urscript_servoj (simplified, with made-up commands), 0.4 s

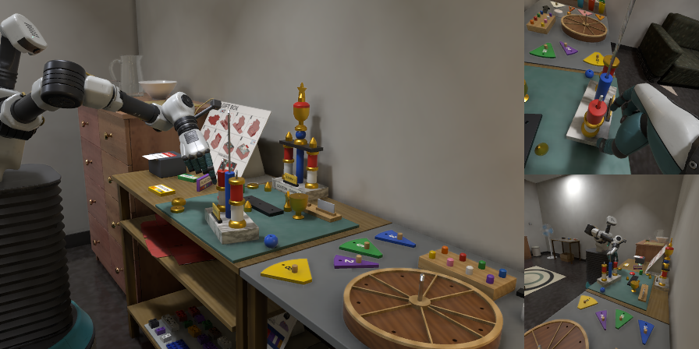R joints -2 115 105 69 -82 148, 494 -609 862, 30 -14 -94, -41 -91 0, 35, tips 15 13 125, 16 81 126, 7 44 67, -10 40 58, -22 41 53. Torso joints 129. Base. Camera -127 -1699 1210, 57 78 -27, 81 -59 0
servoj([-0.0273, 2.0023, 1.8403, 1.2029, -1.4317, 2.5820])
rq_move(163)
set_thumb([0.015, 0.013, 0.125])
set_index([0.016, 0.081, 0.126])
set_middle([0.007, 0.044, 0.067])
set_ring([-0.010, 0.040, 0.058])
set_little([-0.022, 0.041, 0.053])
set_torso([0.129])
set_base([0.000, 0.000, 0.0000])

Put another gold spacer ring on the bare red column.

servoj([0.0011, 1.8295, 2.1314, 1.0523, -1.5942, 2.6386])
rq_move(151)
set_thumb([0.015, 0.009, 0.125])
set_index([0.015, 0.084, 0.125])
set_middle([0.007, 0.043, 0.073])
set_ring([-0.010, 0.040, 0.063])
set_little([-0.021, 0.039, 0.059])
set_base([0.000, 0.000, 0.0002])
